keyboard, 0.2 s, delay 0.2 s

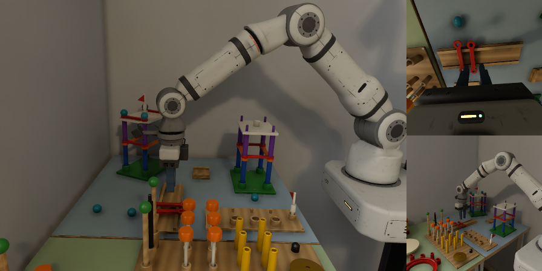R -72 364 726, 1 100 0, -1 0 100, 23. Camera 433, 1 29 96, 100 -4 0

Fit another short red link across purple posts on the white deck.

> f2
